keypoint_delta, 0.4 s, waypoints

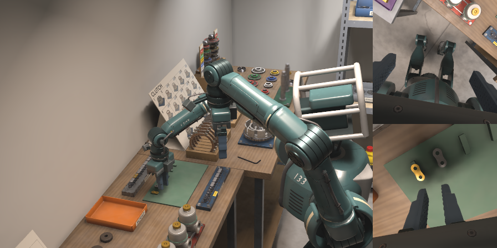R -155 1090 1517, 1 100 0, 57 0 82, 21. L 52 699 1156, 0 100 0, -4 0 100, 110. Base. Camera 1140, -3 48 88, 100 6 0

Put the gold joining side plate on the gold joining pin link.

R468505499506500496489501505 L500500500 B500500500
